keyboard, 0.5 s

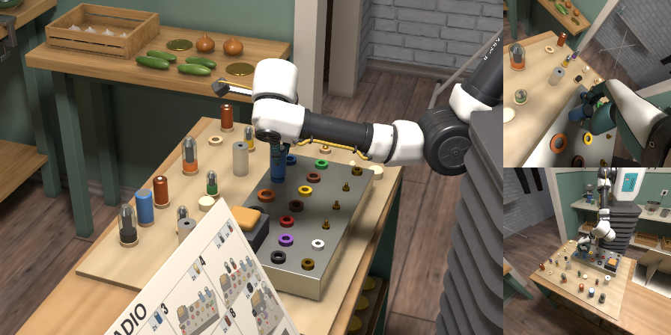R 51 757 1253, 1 100 -1, 25 1 97, 25, tips 13 25 124, 24 66 125, 5 65 126, -10 43 56, -22 42 51. Base. Camera 882, 0 53 85, 100 0 0

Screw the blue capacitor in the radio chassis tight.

> f1 q36 z12 thumb 1 -5 0 index 0 5 0 middle 1 10 0 ring 0 -2 5 little -1 0 4
